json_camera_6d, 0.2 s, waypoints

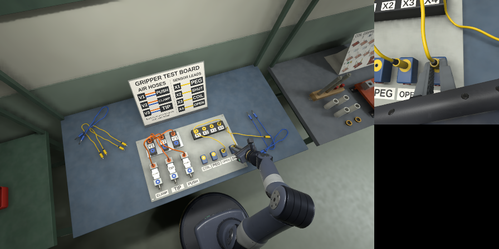R 275 134 1069, -39 -19 90, 82 -51 25, 12. Base. Camera 1086, 3 -39 -92
{"arm": {"position": [0.275, 0.134, 1.069], "rotation": [-0.413, -0.835, -0.363, 0.821, -0.514, 0.249], "gripper": 0.012}, "base": [0.000, 0.000, 0.000]}

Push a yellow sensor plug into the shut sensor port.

{"arm": {"position": [0.275, 0.138, 1.075], "rotation": [-0.418, -0.839, -0.348, 0.820, -0.513, 0.252], "gripper": 0.000}, "base": [0.000, 0.000, 0.000]}
